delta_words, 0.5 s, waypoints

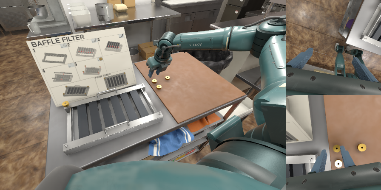R 59 410 553, -18 94 30, 86 0 50, 38. L -394 250 47, -1 100 0, 87 1 50, 110. Base. Head -30 46. Camera 489, 0 72 69, 100 0 0

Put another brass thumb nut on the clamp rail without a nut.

R right 6 down 56 away 7 tipaway 0 L right 0
